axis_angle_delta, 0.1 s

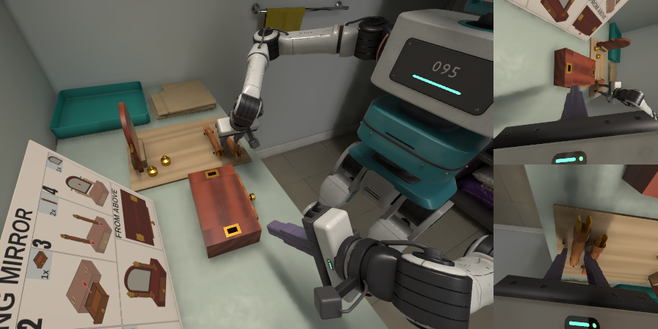R 430 -408 840, -10 -54 -84, 98 -18 0, 42. L 564 12 958, 7 -78 -62, 5 -61 79, 0. Base. Camera 762 167 1367, -42 -58 -70, -84 55 6

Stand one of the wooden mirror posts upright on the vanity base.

right position: 0.0 0.0 0.0; rotation: 0.43 -0.58 0.69 0.1; gripper: 0.4
left position: 0.0 0.0 0.0
